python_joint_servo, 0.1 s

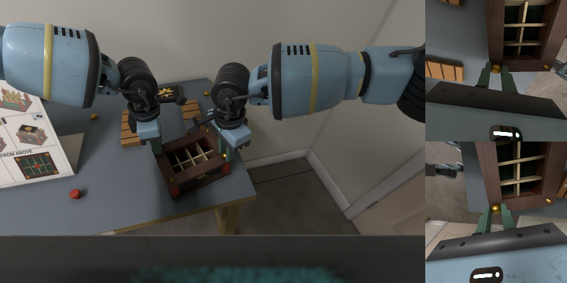R joints 103 17 -106 96 -86 75 -45, 426 -36 98, 0 0 -100, 85 53 0, 22. L joints 118 27 -128 100 -75 61 167, 452 153 97, 0 1 -100, -97 -23 -1, 23. Torso joints 514. Base. Head 0 50. Camera 93 0 541, 64 0 -77, 0 -100 0
right.servo_j([1.804, 0.292, -1.849, 1.667, -1.506, 1.313, -0.779])
right.gripper.move(0.022)
left.servo_j([2.065, 0.466, -2.226, 1.743, -1.316, 1.056, 2.912])
left.gripper.move(0.023)
torso.move(0.514)
base.move(0.000, 0.000, 0.000)
head.move(0.000, 0.871)

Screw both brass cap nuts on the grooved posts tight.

right.servo_j([1.804, 0.293, -1.849, 1.667, -1.505, 1.313, -0.777])
right.gripper.move(0.019)
left.servo_j([2.050, 0.476, -2.205, 1.745, -1.336, 1.070, 2.624])
left.gripper.move(0.020)
head.move(0.002, 0.870)
